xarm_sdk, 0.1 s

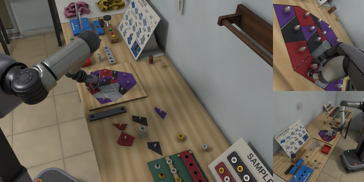R 471 -60 19, 2 -1 -100, 86 -50 3, 9, tips 12 24 105, 13 55 106, 6 37 60, -8 34 53. Base. Camera -319 -830 1002, 62 39 -68, 52 -85 -1
arm.set_servo_cartesian([471.1, -60.3, 18.6, 178.4, 0.0, 59.8])
arm.set_gripper_position(97)
arm.move_thumb(12.3, 24.1, 104.8)
arm.move_index(12.7, 55.1, 105.6)
arm.move_middle(5.8, 36.7, 59.8)
arm.move_ring(-8.3, 34.0, 53.3)
base.move(0.0, 0.0, 0.0)

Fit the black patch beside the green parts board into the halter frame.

arm.set_servo_cartesian([471.2, -60.4, 18.7, 178.4, 0.0, 59.8])
arm.set_gripper_position(93)
arm.move_thumb(12.4, 23.7, 104.8)
arm.move_index(12.6, 54.6, 105.6)
arm.move_middle(5.1, 36.6, 62.4)
arm.move_ring(-8.3, 34.0, 54.6)
base.move(0.1, -0.1, 0.0)
